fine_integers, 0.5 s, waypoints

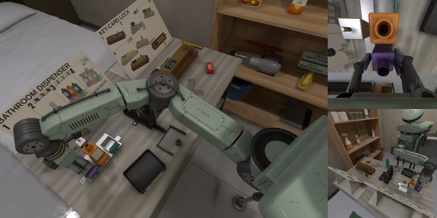R 632 446 883, 0 0 -100, -94 -33 0, 58. Base. Camera 258 271 1509, 48 -28 -83, -61 -79 -9
63164,44560,88278,25633,-18102,35,5811,0,0,0

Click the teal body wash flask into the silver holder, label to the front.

63072,43823,94293,25631,-18103,33,5813,-3,-20,-1
